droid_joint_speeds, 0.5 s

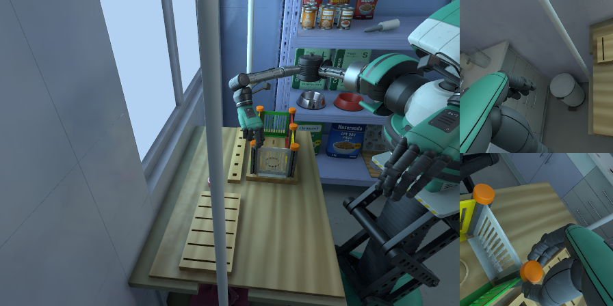R joints 79 71 -73 90 120 -86 -78, 444 -317 182, -3 -3 -100, -10 99 -2, 29, tips 15 24 125, 24 68 126, 6 68 126, -10 43 56, -22 42 51. L joints 114 65 -61 134 91 -110 75, 349 199 418, 0 0 -100, -98 -18 0, 96, tips 15 12 123, 21 -106 124, 4 -106 125, -13 -107 122, -28 -104 102. Torso joints 277. Base. Camera 757 485 754, -21 -78 -59, -96 27 -1

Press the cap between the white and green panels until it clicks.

[0.04, 0.00, 0.04, 0.02, 0.01, -0.05, 0.06, 0.51, 0.000, -0.016, 0.000, 0.000, 0.020, 0.000, 0.000, 0.019, 0.000, 0.000, -0.005, 0.016, -0.001, -0.002, 0.011, 0.00, 0.00, 0.00, 0.00, 0.00, 0.00, 0.00, 0.00, 0.000, 0.000, 0.000, 0.000, 0.000, 0.000, 0.000, 0.000, 0.000, 0.000, 0.000, 0.000, 0.000, 0.000, 0.000, 0.000, 0.000, 0.000, 0.000]
